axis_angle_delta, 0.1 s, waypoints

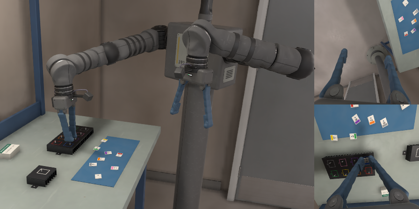R 703 -96 910, -5 9 -99, 85 53 0, 14. L 529 296 1058, 0 0 -100, -11 -99 0, 124. Camera 1306 779 1404, -74 -59 -32, -64 77 6

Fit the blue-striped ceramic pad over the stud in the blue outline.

right position: 0.3 -0.2 -0.5; rotation: -0.04 0.00 -1.00 2.9; gripper: 1.0
